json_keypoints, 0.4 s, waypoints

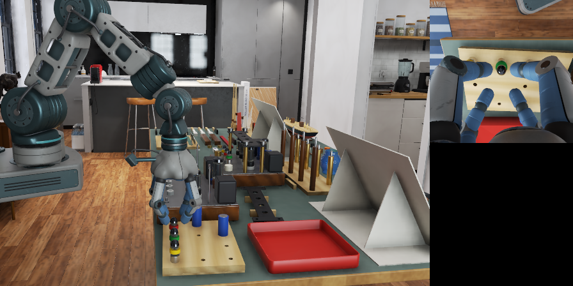R 286 -409 109, 0 0 -100, 93 38 0, 43, tips 0 -31 157, 31 0 157, 0 31 157, -31 0 157. Base. Camera -113 -1197 470, 53 82 -21, 84 -54 2
{"arm": {"points": [285.1, -408.7, 228.6, 256.3, -420.8, 108.5, 314.9, -397.0, 108.7], "thumb": [0.0, -31.0, 157.0], "index": [30.9, 0.0, 157.3], "middle": [0.0, 31.3, 157.4], "ring": [-30.6, 0.0, 157.1]}, "base": [0.0, 0.0, 0.000]}

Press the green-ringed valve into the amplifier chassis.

{"arm": {"points": [285.0, -408.8, 214.8, 263.4, -417.9, 94.7, 307.6, -400.0, 94.9], "thumb": [0.0, -26.0, 156.0], "index": [23.2, 0.0, 155.2], "middle": [0.0, 23.3, 155.4], "ring": [-23.1, 0.0, 155.1]}}
